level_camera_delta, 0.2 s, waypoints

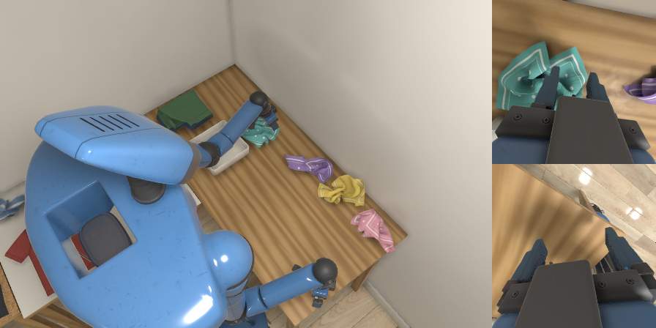R 184 1486 384, 1 100 0, -23 0 -97, 94. L 43 1495 1127, 24 95 20, 57 3 -82, 45. Base. Camera 2378, -4 85 52, 100 5 0

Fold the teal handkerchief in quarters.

R500500500 L504509505500503499495 B500500500
